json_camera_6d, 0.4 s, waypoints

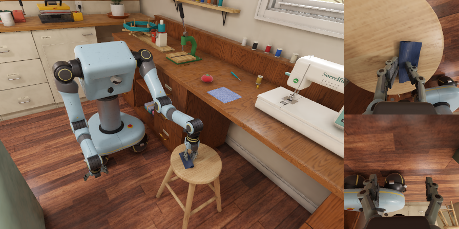R -470 376 1216, -27 54 80, -84 28 -47, 104. L 97 246 1105, -6 82 57, -96 11 -26, 18. Camera 1295, 6 -81 -58
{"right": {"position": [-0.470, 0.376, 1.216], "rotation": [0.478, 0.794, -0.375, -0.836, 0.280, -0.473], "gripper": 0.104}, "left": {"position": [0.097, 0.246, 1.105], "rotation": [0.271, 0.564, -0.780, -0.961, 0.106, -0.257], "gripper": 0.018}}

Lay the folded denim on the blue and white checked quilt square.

{"right": {"position": [-0.470, 0.376, 1.216], "rotation": [0.478, 0.795, -0.374, -0.836, 0.280, -0.473], "gripper": 0.104}, "left": {"position": [0.089, 0.249, 1.105], "rotation": [0.272, 0.565, -0.779, -0.960, 0.106, -0.259], "gripper": 0.005}}
